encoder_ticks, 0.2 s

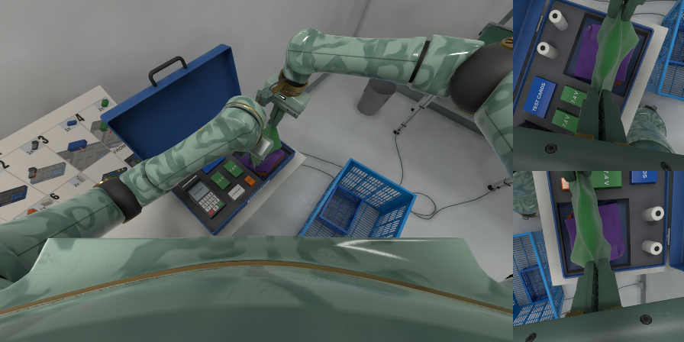R joints 83 21 -98 80 115 -78 -67, 492 -52 210, -3 24 -97, 57 80 18, 3. L joints 37 11 -59 113 65 -132 76, 408 10 212, 41 -8 -91, -56 -81 -19, 3. Torso joints 453. Base. Head 0 63. Camera 96 0 670, 45 0 -89, 0 -100 0
2997,2292,928,2958,3354,1158,1291,3,2472,2170,1378,3335,2788,550,2911,3,453,0,0,2048,2047,2765

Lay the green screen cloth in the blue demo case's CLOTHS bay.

2968,2280,958,2903,3313,1217,1260,6,2508,2199,1364,3292,2739,635,2800,0,453,0,0,2048,2047,2765
